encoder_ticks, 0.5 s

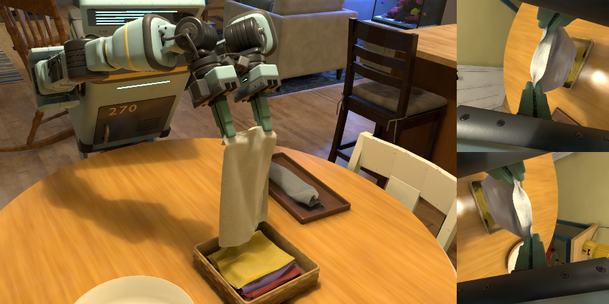R joints 149 -1 -94 37 87 -76 -60, 753 -38 330, 62 5 -79, 77 15 61, 2. L joints 151 8 -98 53 89 -72 -36, 740 62 318, 62 -7 -78, -78 -15 -61, 3. Torso joints 293. Base. Camera 1450 -469 717, -75 47 -47, 51 86 5
3744,2034,981,2471,3035,1187,1369,2,3761,2143,938,2654,3056,1225,1641,3,293,0,0,2048

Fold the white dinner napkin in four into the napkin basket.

3747,2043,986,2494,3040,1166,1380,3,3763,2151,944,2672,3065,1208,1648,3,293,0,0,2048
